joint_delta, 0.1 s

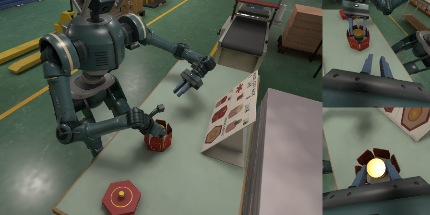R joints 36 21 -28 98 -110 90 -43, 476 -50 87, 4 68 -73, 100 -7 -1, 51. L joints 50 48 -43 96 -63 87 -67, 427 142 165, -25 -78 -58, -95 30 0, 22. Torso joints 361. Base. Camera 864 -609 771, -44 63 -63, 78 62 8

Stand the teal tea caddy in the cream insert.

R488501495491495485485492 B500500500
